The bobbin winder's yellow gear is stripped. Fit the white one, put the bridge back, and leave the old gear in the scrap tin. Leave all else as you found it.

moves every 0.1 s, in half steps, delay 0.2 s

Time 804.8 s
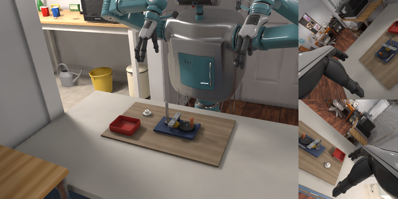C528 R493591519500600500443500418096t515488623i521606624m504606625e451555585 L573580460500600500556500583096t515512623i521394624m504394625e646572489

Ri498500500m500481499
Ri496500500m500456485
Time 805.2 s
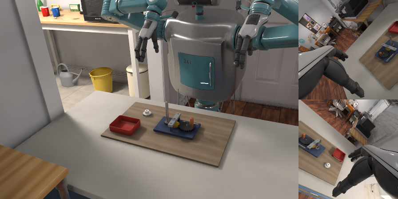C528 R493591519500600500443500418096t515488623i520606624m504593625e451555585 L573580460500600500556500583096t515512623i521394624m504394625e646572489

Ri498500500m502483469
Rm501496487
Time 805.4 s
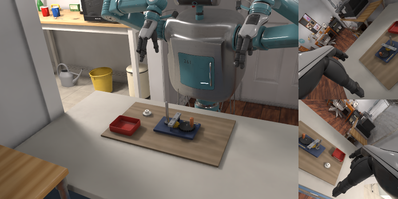C528 R493591519500600500443500418076t515488623i517605624m505552599e451555585 L573580460500600500556500583096t515512623i521394624m504394625e646572489

Rm500499494
Ri500499500m500500496 Lm500501500
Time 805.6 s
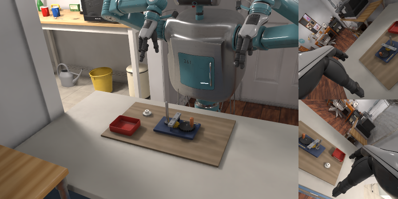C528 R493591519500600500443500418071t515488623i516605624m506544580e451555585 L573580460500600500556500583096t515512623i521394624m504394625e646572489

Rt500506501i500494501 L493504503500504500500t500494501i500506501m500506500
Rt500511501i500489501 L483508504498512500500t500489501i500511501m500512500
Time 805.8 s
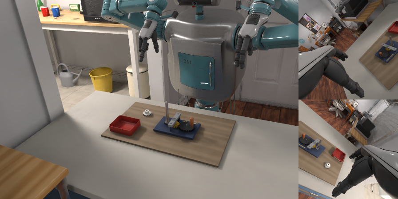C528 R493591519500600500443500418072t515488623i516605624m506544576e451555585 L573580460500600500556500583096t515512623i521394624m504394625e646572489

Rt500512501i500486501 L467514509496520499500t500488501i500512501m500512500
Rt500513500i500486500 L454520512496528499500t500487500i500512500m500512500
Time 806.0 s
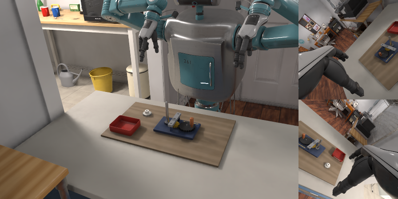C528 R493591519500600500443500418062t515494624i516598625m506544575e451555585 L571580460500600500560500580091t515506624i521401626m504400625e646572488

Rt500512500i500487500 L445524514496534499500t500488500i500511500m500512500
Rt500513500i500488500 L441524515496538499500t500488500i500511500m500512500
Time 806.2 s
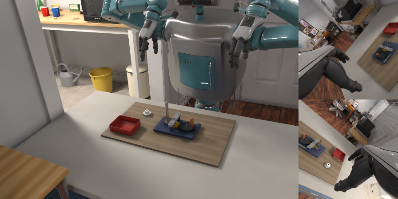C528 R493591519500600500443500418053t515500624i516591625m506544575e451555585 L568582461500600498565501576079t515500624i521407626m504406625e645572488

Rt500513500i500488500 L439526517496538499500t500488500i500511500m500512500
Rt500511500i500488500 L439526517496538499500t500489500i500511500m500512500
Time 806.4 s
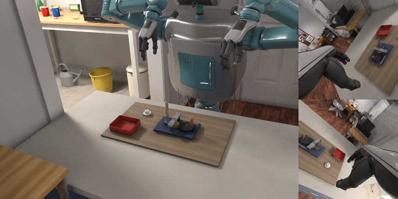C528 R493591519500600500443500418038t515509624i516581625m506544575e451555585 L560585463501600496577502564060t515491624i521416626m504416625e642573486

Rt500509500i500489500 L441526515496538499500t500490500i500512500m500512500
Rt500509500i500496500 L441526515496538501500t500491500i500508500m500510500e470502487
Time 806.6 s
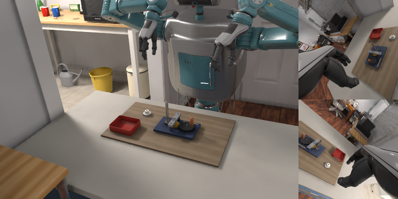C528 R493591519500600500443500418029t515515624i516575625m506544575e451555585 L555587464501600495583502556049t515485625i521421626m504421625e640573485

Rt500502500 L441526515494538501500t500492500i500506500m500505500
Rt501507499i501490498m500500498 L441526515494538501500t500497500i500504500m500503500
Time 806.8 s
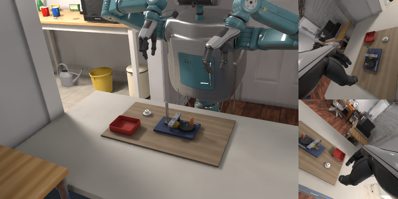C528 R493591519500600500443500418019t515522624i516568625m506544575e451555585 L547590466500600493591503541033t515478625i521430626m504431625e635574482

Rt500501500i499497500m500500499 L441526515496538499500t500500499
Rt500504499i500497499 L443526516496538499500t500496499i500505499m500503499
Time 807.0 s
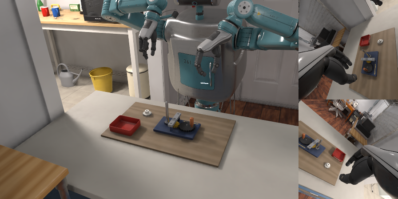C528 R493591519500600500443500418016t515524624i516567625m506544574e451555585 L541593468499600491596503527027t515474625i521432626m504433625e631574481

Rt501514497i501489497m500500498 L445526514496538499500t500498500i500501500m500501500
Rt500501500i500502500m500500501 L450526513494538501500t500497500i500502500m500501500
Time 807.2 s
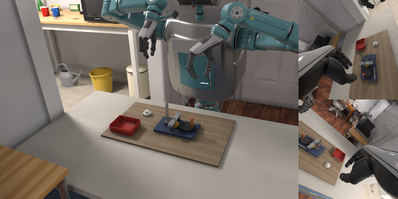C528 R493591519500600500443500418013t516526624i516564625m506544573e451555585 L536595469499599490598503517027t515475624i521434626m504433625e629575480

Rt500503500i500498500m500499500 L456528512494538501500t500500501i500498500m500499500
Rt499494502i499508502m500500502 L460528511496538499500
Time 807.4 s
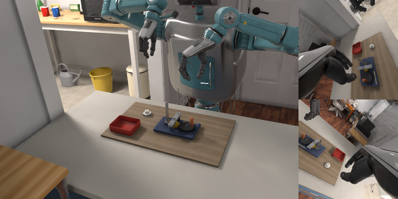C528 R493591519500600500443500418003t516533623i516558623m506544573e451555585 L531598470498599489600503503023t515472624i521435625m504434625e624576478

L460534511496538499500t500501500e461510493
L460544511494538499500
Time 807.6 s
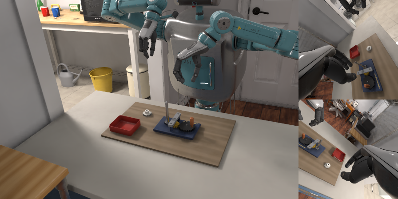C528 R493591519500600500443500418006t516531623i516561624m506543574e451555585 L526601472496599487599502489023t515472624i521435625m504434625e620578477

L467554509494536499500
L476564505496534499500
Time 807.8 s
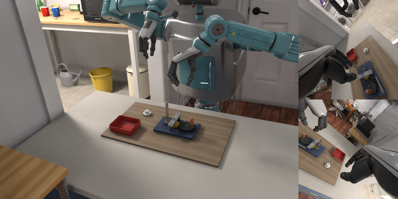C528 R493591519500600500443500418012t515528625i516566625m506544575e451555585 L521606473495599485596501472024t515473624i521434625m504434625e614580476

L485576503498524501500
L496588501498512500500
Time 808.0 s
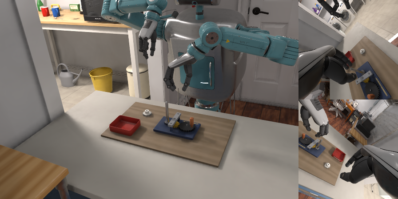C528 R493591519500600500443500418012t515528625i516566625m506544575e451555585 L518613474493599485592500460025t515473624i521434625m504434625e611584475

L502582500
L502562500500500500500
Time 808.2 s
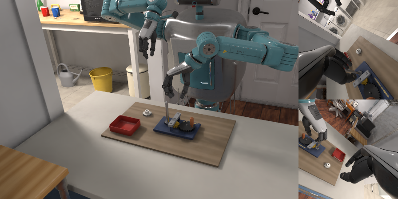C528 R493591519500600500443500418012t515528625i516566625m506544575e451555585 L517622474492598484589500455025t515473624i521434625m504434625e610588475

L500536500
L500516500e506500499
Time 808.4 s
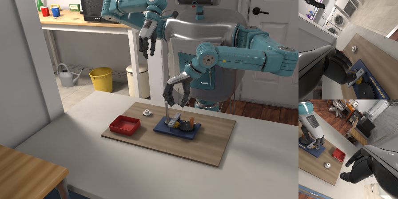C528 R493591519500600500443500418012t515528625i516566625m506544575e451555585 L517627474493598484589500455025t515473624i521434625m504434625e611590475

hold
hold
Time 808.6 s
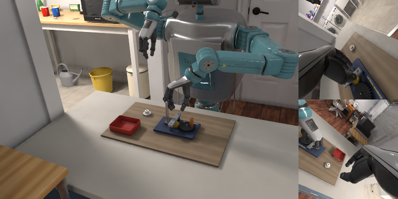C528 R493591519500600500443500418012t515528625i516566625m506544575e451555585 L517631474492598484589500455025t515473624i521434625m504434625e612592475

hold
L499514498
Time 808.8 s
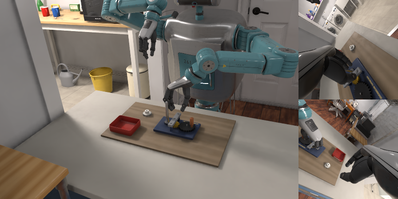C528 R493591519500600500443500418012t515528625i516566625m506544575e451555585 L517631474492598484589500455025t515473624i521434625m504434625e612592475

L497530495
L497536495
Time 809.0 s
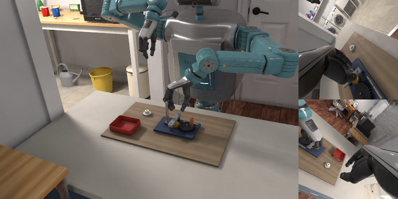C528 R493591519500600500443500418012t515528625i516566625m506544575e451555585 L517631474492598484589500455025t515473624i521434625m504434625e612592475

L497530495
L499518498
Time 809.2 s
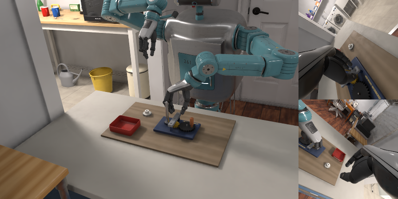C528 R493591519500600500443500418012t515528625i516566625m506544575e451555585 L517635473492599485589500455025t515473624i521434625m504434625e612593475

hold
L500502500
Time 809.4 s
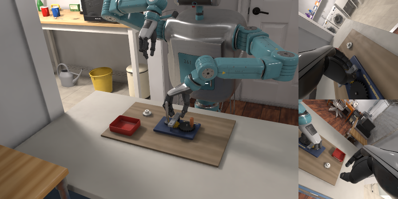C528 R493591519500600500443500418012t515528625i516566625m506544575e451555585 L517638473492598485589500455025t515473624i521434625m504434625e611595475

hold
L500500500
